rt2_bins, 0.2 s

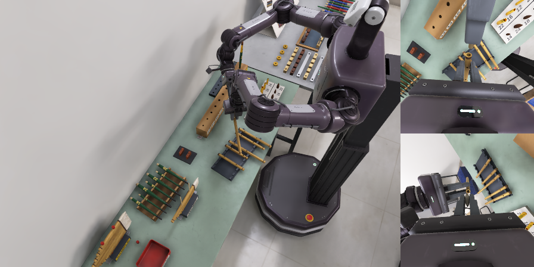R 479 28 1031, -35 77 -53, 25 -47 -85, 10. L 449 94 989, 5 -8 -100, -90 -43 -1, 12. Base. Camera 331 986 2220, 17 -52 -84, -96 -27 -3

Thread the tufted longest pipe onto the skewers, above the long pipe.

0 127 130 126 128 128 128 255 129 127 130 127 128 125 254 128 128 128
